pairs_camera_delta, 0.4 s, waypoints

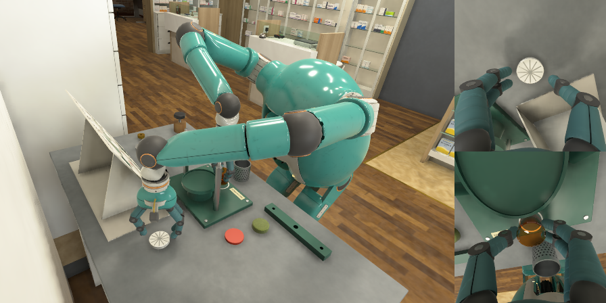R -15 71 904, -7 86 51, -44 -49 75, 35, tips 0 -26 145, 12 26 146, -12 26 146. L -174 201 707, -8 85 52, -99 -2 -12, 59, tips 0 39 145, 12 -37 147, -12 -37 147. Base. Camera 590, 8 -85 -52

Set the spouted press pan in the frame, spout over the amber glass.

R: position x=-1 y=+11 z=+7 rotation rx=-0.1 ry=+0.4 rz=+0.3 grip=-15 thumb thumb_x=+0 thumb_y=+16 thumb_z=-6 index index_x=+0 index_y=-14 index_z=-4 middle middle_x=+0 middle_y=-14 middle_z=-4 | L: position x=-3 y=+22 z=+10 rotation rx=+0.0 ry=+0.2 rz=-0.3 grip=+1 thumb thumb_x=+0 thumb_y=+0 thumb_z=+0 index index_x=+0 index_y=+0 index_z=+0 middle middle_x=+0 middle_y=+0 middle_z=+0
